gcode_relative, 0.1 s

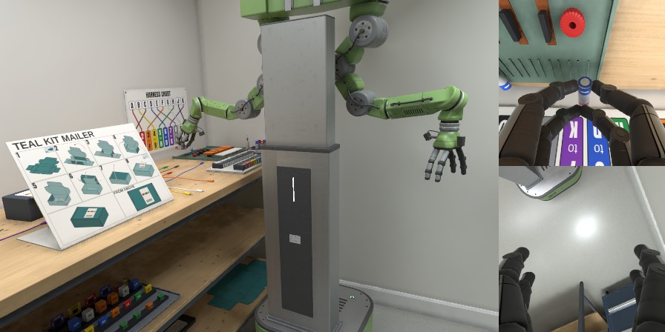R 39 -478 37, 0 0 -100, 89 -46 0, 126, tips 18 -74 147, 18 74 147, -18 74 147, -18 -74 147. L 92 795 75, -5 53 -85, -100 -9 0, 12, tips 19 17 147, 18 -11 146, -18 -6 146, -18 4 146. Base. Camera -1335 -569 370, 82 54 -22, 54 -84 -5

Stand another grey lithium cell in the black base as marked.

T2 G91 G1 X3.1 Y-3.4 Z16.6 A-1.1 B-1.0 C0.5 S0.0
T2 M100 (thumb) 0.0 -1.6 -2.0
T2 M100 (index) 1.0 1.3 -0.8
T2 M100 (middle) 0.0 2.2 -1.7
T2 M100 (ring) 0.0 -2.8 -1.9
